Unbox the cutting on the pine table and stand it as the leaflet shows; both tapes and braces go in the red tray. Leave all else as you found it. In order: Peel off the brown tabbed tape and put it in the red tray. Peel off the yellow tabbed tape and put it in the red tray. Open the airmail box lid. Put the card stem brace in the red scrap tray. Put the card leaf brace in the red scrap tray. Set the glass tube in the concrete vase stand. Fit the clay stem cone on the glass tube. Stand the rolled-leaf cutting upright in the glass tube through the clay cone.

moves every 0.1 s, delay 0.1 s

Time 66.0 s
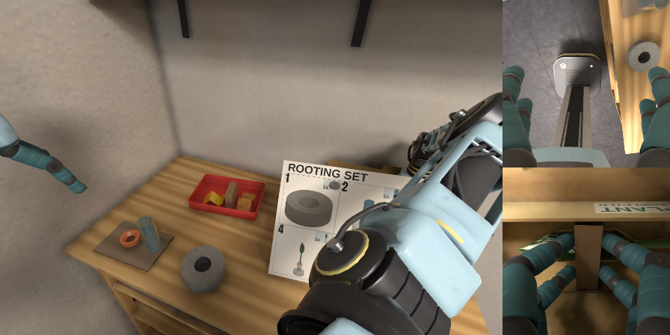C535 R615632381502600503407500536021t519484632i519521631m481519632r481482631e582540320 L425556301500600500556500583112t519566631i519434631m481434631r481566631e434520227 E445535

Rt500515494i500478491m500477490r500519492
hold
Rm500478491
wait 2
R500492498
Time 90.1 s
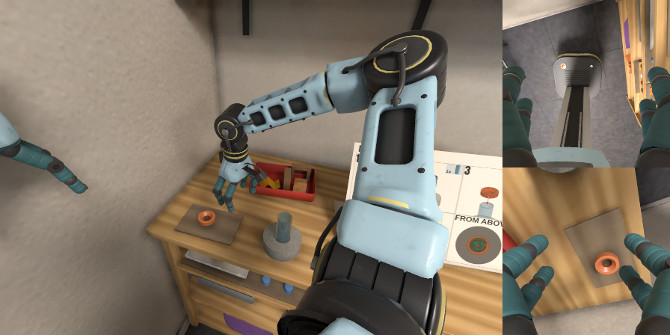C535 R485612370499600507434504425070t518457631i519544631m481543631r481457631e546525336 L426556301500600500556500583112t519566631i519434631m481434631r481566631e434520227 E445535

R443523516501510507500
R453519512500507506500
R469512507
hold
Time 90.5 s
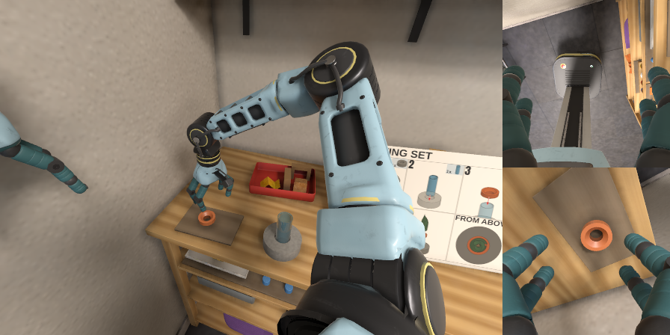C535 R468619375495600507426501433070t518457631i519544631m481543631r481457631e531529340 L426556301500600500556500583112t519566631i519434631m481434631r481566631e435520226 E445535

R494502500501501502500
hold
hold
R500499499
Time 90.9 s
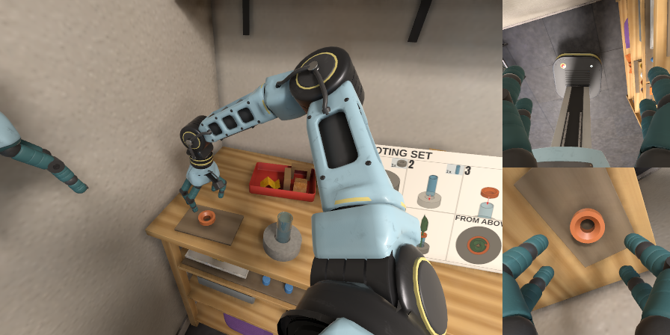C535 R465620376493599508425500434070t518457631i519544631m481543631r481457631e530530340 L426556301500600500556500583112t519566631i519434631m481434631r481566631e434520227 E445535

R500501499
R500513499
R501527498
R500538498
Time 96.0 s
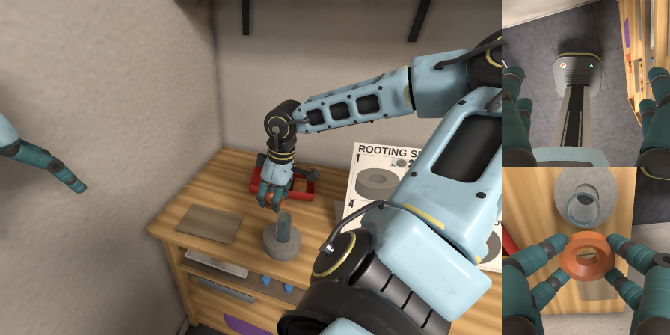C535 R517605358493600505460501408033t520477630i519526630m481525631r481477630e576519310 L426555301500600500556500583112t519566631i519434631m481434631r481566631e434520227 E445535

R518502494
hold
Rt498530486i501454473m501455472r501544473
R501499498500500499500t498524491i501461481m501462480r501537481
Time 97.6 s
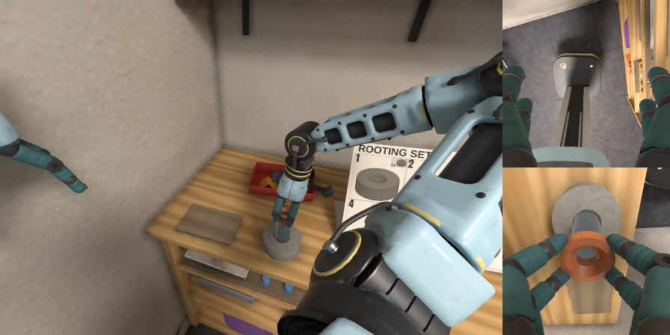C535 R522616356490599503464499407034t519476630i519526630m481525631r481476631e577521311 L425555301500600500556500583112t519566631i519434631m481434631r481566631e434520227 E445535

Ri502463483m502464482r502535483
Ri502463482m502464482r502535483
Ri502463482m502464482r502535483
Rt499520493i502467486m502468486r502530488
Rt499510498i502478493m502479493r502520494
Rt499479504i501510504m501511504r501487504
Rt499451497i500545498m500545498r500452497
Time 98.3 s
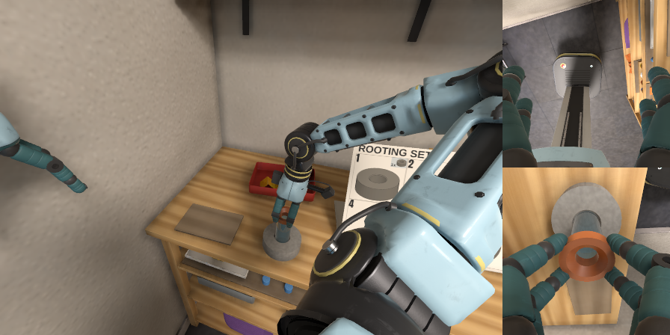C535 R522616356490599503464499407035t519475631i519526631m481525631r481475631e577521311 L425555301500600500556500583112t519566631i519434631m481434631r481566631e434520227 E445535

Rt499440488i500564486m500563487r500439487
Rt500449480i500557481m500559480r500442480
Rt500473484i500535481r500467483
Rt500487490i500516487m500517487r500482487
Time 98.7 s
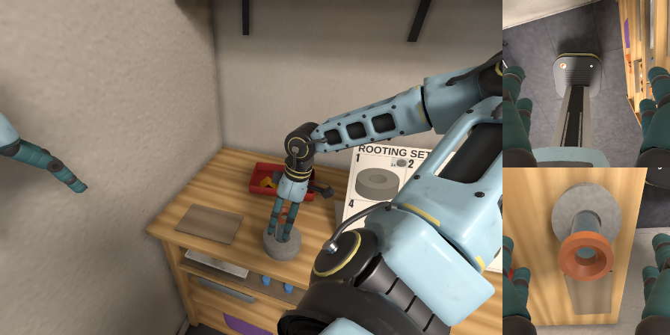C535 R522616356490599503464499407112t519414620i519583622m481583622r481417622e577521311 L425555301500600500556500583112t519566631i519434631m481434631r481566631e434520227 E445535

hold
R500497499t500506504i500494504m500495503r500505503
R500487499t500513508i500487508m500487508r500512508
R500475501i500487508r500513508
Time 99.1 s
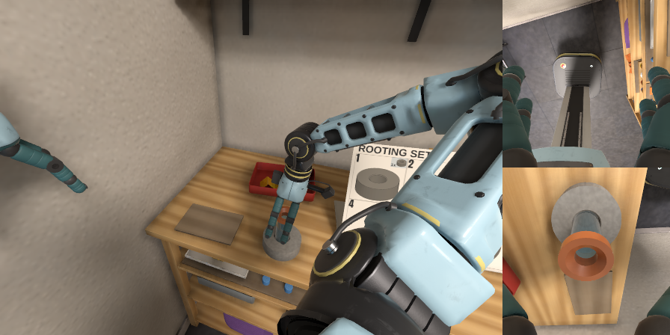C535 R522615356490599503464499407112t519410616i519589617m481591616r481409616e577521311 L425555301500600500556500583112t519566631i519434631m481434631r481566631e434520227 E445535

R499468507t500511507i500489507m500488508r500512508
R497467516t500502501i500495502m500494503r500505502
R495472528t500516507i500475509m500475510r500524509
R493478538t500507503i500491504m500490504r500511505
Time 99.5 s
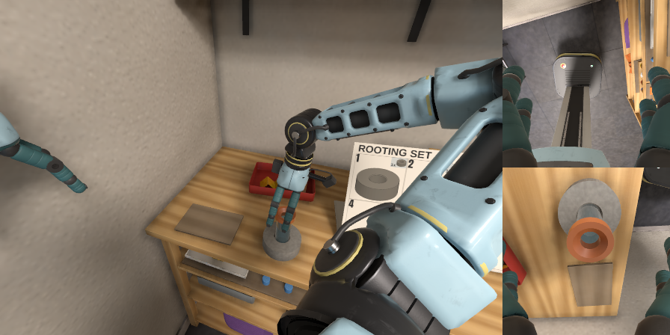C535 R521606360490599503464500407112t519421623i519577624m481578624r481422624e578521310 L425555301500600500556500583112t519566631i519434631m481434631r481566631e434520227 E445535

R492482545t500517507i500476508m500476508r500525509 L500500499
R491484546t500497500i500509497m500508498r500493498
R492486541t500493498i500512496m500511496r500489496
R493488533t500490496i500516494
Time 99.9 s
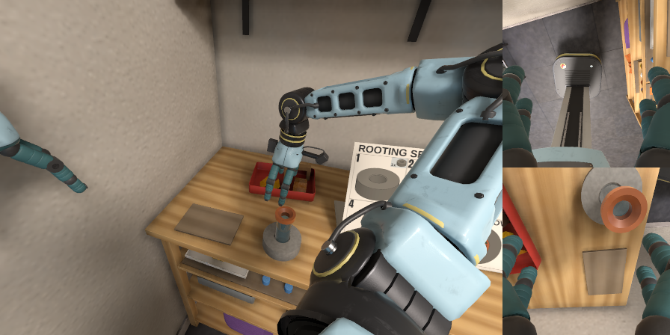C535 R518601373490600502464499407112t519432629i519563630m481564630r481437631e574525319 L425556301500600500556500583112t519566631i519434631m481434631r481566631e434520227 E445535

R496492521
hold
hold
hold
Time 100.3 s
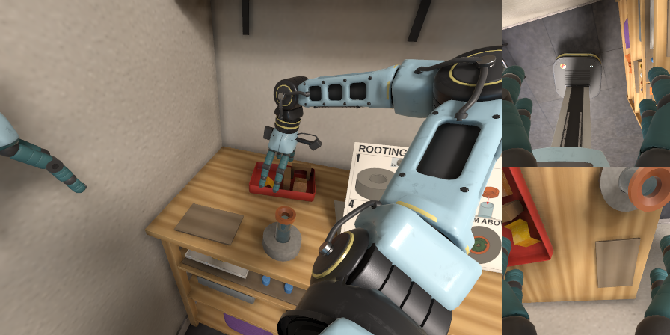C535 R517598380490599503464499407112t519424625i519575626m481575625r481425626e572527322 L425555301500600500556500583112t519566631i519434631m481434631r481566631e434520227 E445535

R500499499
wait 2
R500494499e502499502 L500495498e501496502
R500486498e502490502 L500486498e501487501
R501476498e501481501 L501476498e501479502
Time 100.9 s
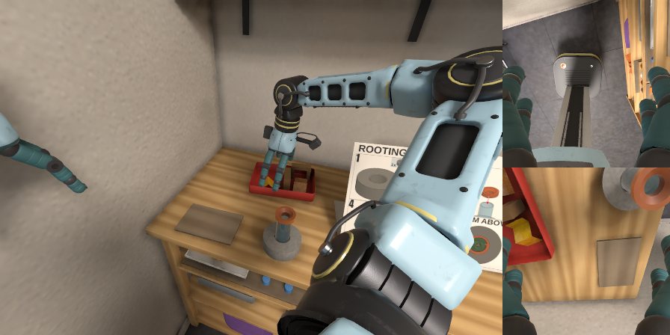C535 R517598381490599503464499407112t519424625i519576625m481575625r481425626e572527322 L425555301500600500556500583112t519566631i519434631m481434631r481566631e434519227 E445535

R501469498e500474500 L501469498e502474503
R501466499e500471500 L501467497e503473503
R500467499e499472501 L500468498e503473503
R500473499e499473502 L500474498e500473501
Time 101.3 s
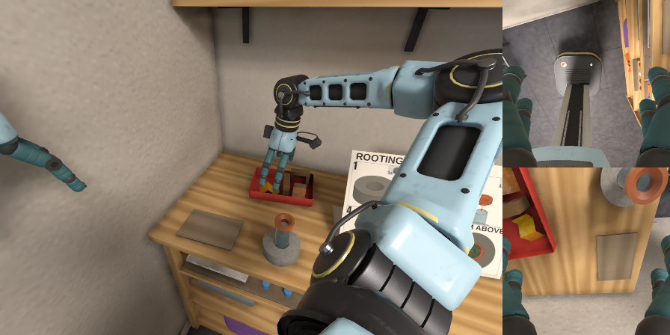C535 R517597381490599503464499407112t519424625i519576625m481576625r481425626e572526322 L425554301500600500556500583112t519566631i519434631m481434631r481566631e435519227 E445535

Re500481502 Le499480500
hold
hold
hold
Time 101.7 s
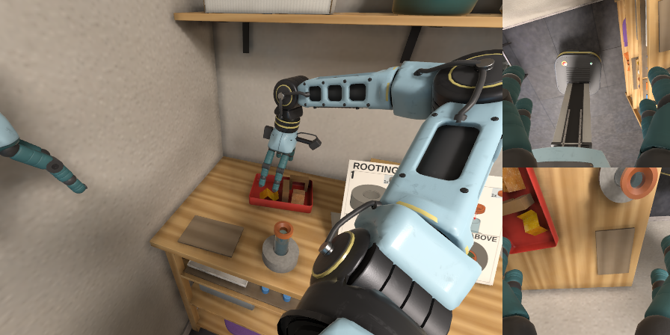C535 R517599381490599503464499407112t519424625i519576625m481576625r481425626e572528323 L425556301500600500556500583112t519566631i519434631m481434631r481566631e434520227 E445535

hold
B498499500
B493494500
R501498498 B485487501
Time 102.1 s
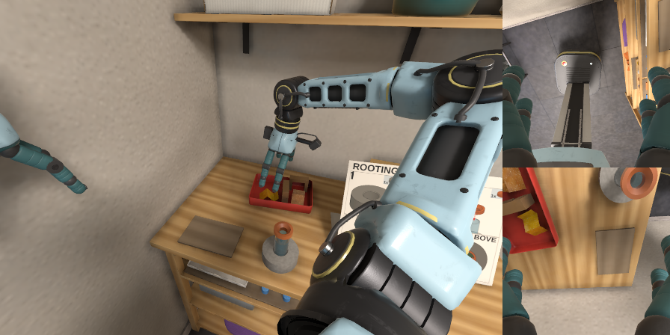C535 R517598381490599503464499407112t519424625i519576625m481576625r481425626e574528323 L426556301500600500556500583112t519566631i519434631m481434631r481566631e435520227 E445535

B476480501
B468473501
L505498498 B462467501
B457462501
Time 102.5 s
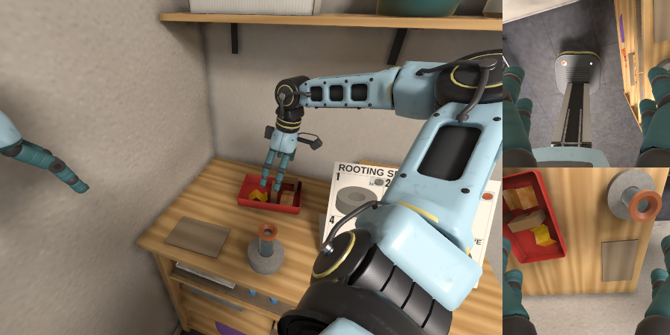C535 R518598381490599503464499407112t519424625i519576625m481576625r481425626e573528322 L426556301500600500556500583112t519566631i519434631m481434631r481566631e435520227 E445535

B453459501
B450457502
B448456502
B448456502
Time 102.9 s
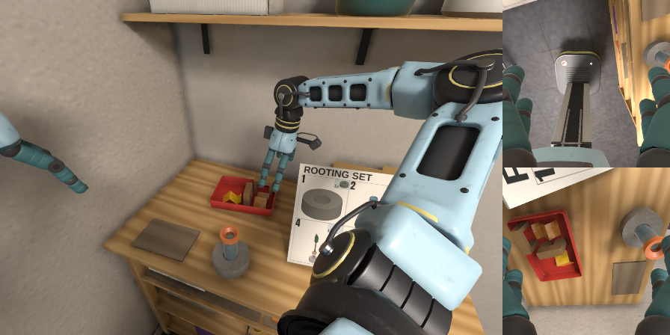C535 R517598381490599503464499407112t519424625i519576625m481576625r481425626e573528322 L426556301500600500556500583112t519566631i519434631m481434631r481566631e435520226 E445535

B451458501
B454461501
B459465501
B465470502
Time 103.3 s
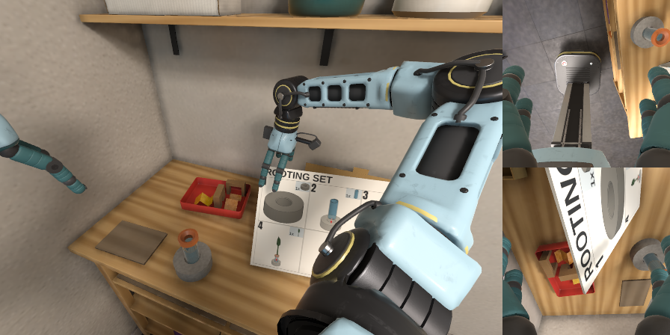C535 R516598381490599503464499407112t519424625i519576625m481576625r481425626e571528322 L425556301500600500556500583112t519566631i519434631m481434631r481566631e433520226 E445535

B472476501
B480483501
B488490500
hold
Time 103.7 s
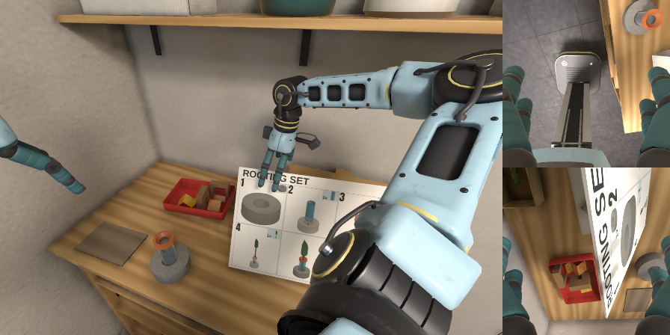C535 R516598380490599503464499407112t519424625i519576625m481576625r481425626e571528322 L425555300500600500556500583112t519566631i519434631m481434631r481566631e432520226 E445535

hold
hold
hold
hold
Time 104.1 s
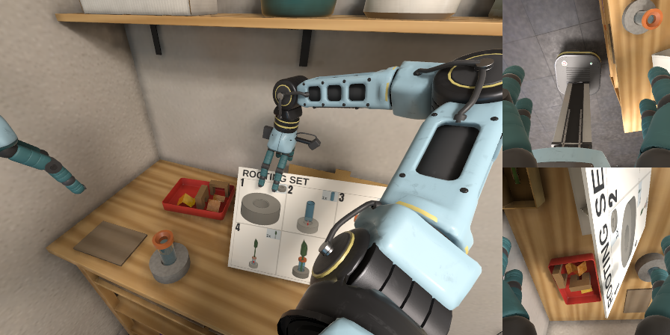C535 R517598381490599503464499407112t519424625i519576625m481576625r481425626e573528323 L425556301500600500556500583112t519566631i519434631m481434631r481566631e435520227 E445535

hold
hold
hold
hold
